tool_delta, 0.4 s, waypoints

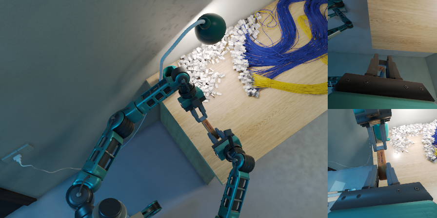R 197 1304 389, -36 63 69, 83 -11 54, 25. L 148 1319 467, 43 75 -51, 83 -11 54, 24. Camera 1496, 0 93 36, 100 0 0

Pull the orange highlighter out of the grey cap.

R500500500500500500475 L505500495500500500476
